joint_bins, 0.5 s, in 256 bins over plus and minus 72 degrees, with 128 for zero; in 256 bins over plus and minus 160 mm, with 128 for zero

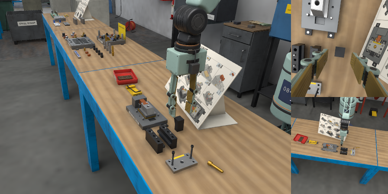R joints 1 45 100 0 35 90, 832 -7 105, 0 0 -100, -100 0 0, 64. Torso joints 165. Camera 1316 643 580, -40 -79 -47, -90 44 1

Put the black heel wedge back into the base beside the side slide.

128 132 128 128 125 128 63 128
